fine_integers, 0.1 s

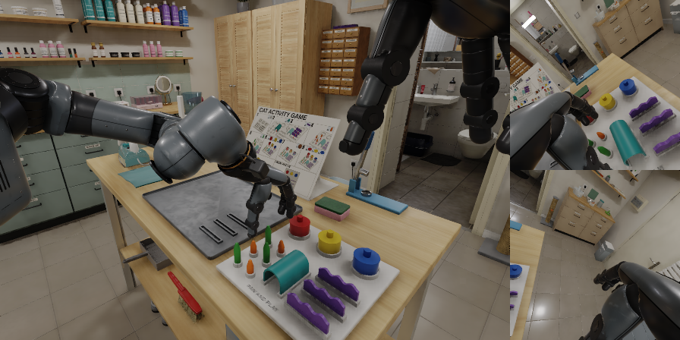R 650 -167 1264, 0 -1 -100, 100 0 0, 96, tips 17 -13 122, 29 106 123, 6 107 125, -18 107 121. L 573 84 1037, 1 0 -100, -78 -62 -1, 78, tips 17 1 124, 28 -94 125, 6 -94 125, -13 -40 66. Camera 493 -353 1319, 11 92 -38, 99 -12 -1
64979,-16742,126384,22203,22175,-86,9600,1686,-1269,12194,2906,10595,12350,560,10699,12461,-1797,10678,12108,57287,8436,103726,-28273,13659,-169,7833,1674,77,12369,2788,-9400,12517,560,-9411,12486,-1308,-3983,6623

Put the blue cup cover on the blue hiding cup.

64942,-16807,126385,22218,22157,-57,9600,1682,-1267,12195,2905,10593,12350,560,10697,12462,-1797,10676,12109,55945,8389,104069,-28432,13442,-64,7835,1683,80,12368,2738,-9419,12514,560,-9424,12487,-1323,-3991,6592
